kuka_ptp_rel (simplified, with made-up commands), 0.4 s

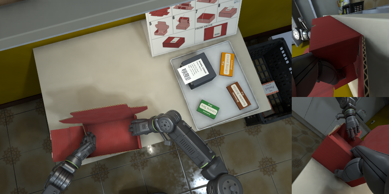R joints 70 27 -73 59 112 -64 -67, 606 -85 27, 1 14 -99, 7 99 14, 6, tips 13 35 103, 18 52 104, 3 54 104, -10 55 101, -23 59 91. L joints 56 46 -71 94 55 -19 -58, 638 129 42, 87 0 -50, 0 100 0, 0, tips 12 -34 103, 19 -44 104, 5 -43 104, -9 -36 47, -18 -35 43. Torso joints 601. Base. Camera 538 -101 1052, 20 -4 -98, -21 -98 0

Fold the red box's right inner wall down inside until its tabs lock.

R: PTP_REL {A1 0.34, A2 -0.06, A3 -0.49, A4 0.23, A5 -0.62, A6 -0.14, A7 0.71}
R: GRIP(0.5)
R: SET_ring({ring_x 1.1, ring_y -2.1, ring_z -0.9})
L: GRIP(0.1)
